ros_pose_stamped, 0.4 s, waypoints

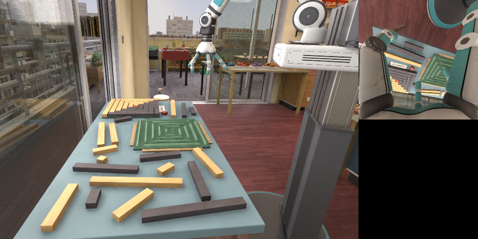R 505 -117 254, 0 0 -100, 20 98 0, 136, tips 0 -76 147, 113 -37 129, 45 62 147, -45 62 147, -113 -37 129. Base. Camera 273 1102 424, 27 -89 -36, -95 -30 3
pose: {position: {x: 0.5055, y: -0.1169, z: 0.2538}, orientation: {x: -0.098, y: -0.995, z: 0.001, w: 0.002}}
gripper: {position: 0.1361}
thumb: {thumb_x: 0.0000, thumb_y: -0.0760, thumb_z: 0.1469}
index: {index_x: 0.1128, index_y: -0.0368, index_z: 0.1292}
middle: {middle_x: 0.0447, middle_y: 0.0616, middle_z: 0.1470}
ring: {ring_x: -0.0447, ring_y: 0.0616, ring_z: 0.1470}
little: {little_x: -0.1128, little_y: -0.0368, little_z: 0.1292}
base: {forward: 0.0000, left: 0.0000, turn_left: 0.000}

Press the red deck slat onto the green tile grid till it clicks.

pose: {position: {x: 0.5288, y: -0.1038, z: 0.2475}, orientation: {x: -0.248, y: -0.969, z: 0.000, w: 0.000}}
gripper: {position: 0.1087}
thumb: {thumb_x: 0.0000, thumb_y: -0.0662, thumb_z: 0.1470}
index: {index_x: 0.1133, index_y: -0.0370, index_z: 0.1291}
middle: {middle_x: 0.0350, middle_y: 0.0474, middle_z: 0.1470}
ring: {ring_x: -0.0350, ring_y: 0.0474, ring_z: 0.1470}
little: {little_x: -0.1133, little_y: -0.0370, little_z: 0.1291}
